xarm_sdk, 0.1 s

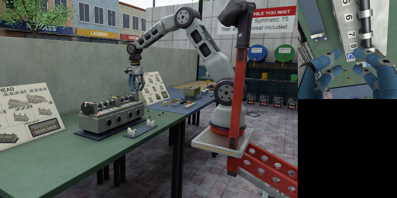R 875 -51 219, -2 -7 -100, 99 -16 0, 21, tips 19 -18 147, 18 19 147, -18 18 147, -18 -18 147. Base. Camera 56 1088 441, 53 -83 -20, -84 -54 2
arm.set_servo_cartesian([875.2, -51.2, 219.3, -179.7, 3.8, 81.0])
arm.set_gripper_position(141)
arm.move_thumb(18.7, -18.3, 146.6)
arm.move_index(18.4, 18.6, 146.5)
arm.move_middle(-18.4, 18.4, 146.9)
arm.move_ring(-18.4, -18.0, 146.6)
base.move(0.0, 0.0, 0.0)

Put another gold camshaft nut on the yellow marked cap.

arm.set_servo_cartesian([869.7, -117.8, 212.8, -179.7, 3.8, 102.8])
arm.set_gripper_position(143)
arm.move_index(18.4, 19.3, 146.6)
arm.move_middle(-18.4, 18.0, 146.9)
arm.move_ring(-18.4, -18.3, 146.7)
